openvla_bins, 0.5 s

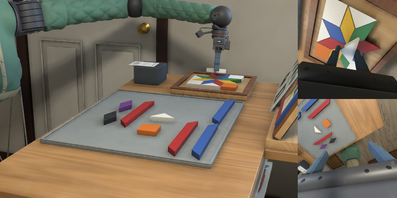R -165 -294 1162, 0 96 29, -63 22 -74, 110. L 277 -128 1873, -7 99 11, 14 -10 99, 39. Camera 508, 0 -96 -29

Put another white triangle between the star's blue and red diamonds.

128 128 128 128 128 128 255 148 122 179 121 163 134 67
